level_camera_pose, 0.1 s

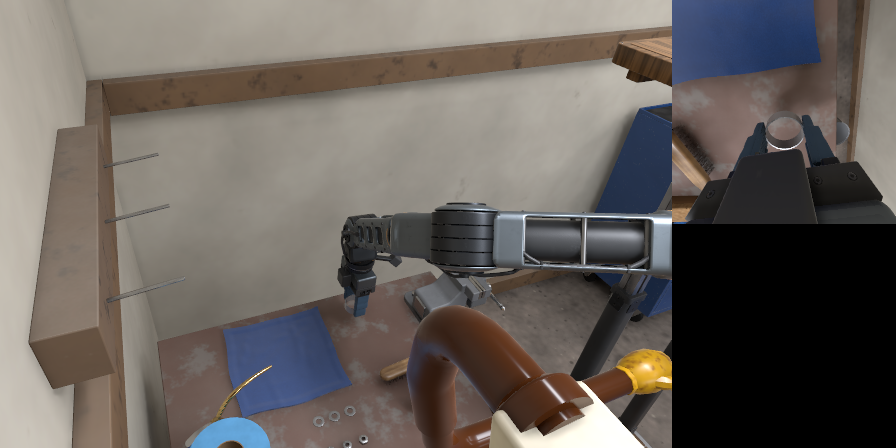R 74 868 848, -3 100 0, -37 -1 93, 50. Camera 928, 2 60 80, 100 -3 0
R518717462497600500463499593050

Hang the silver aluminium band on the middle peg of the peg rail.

R517705459491600497462499593044
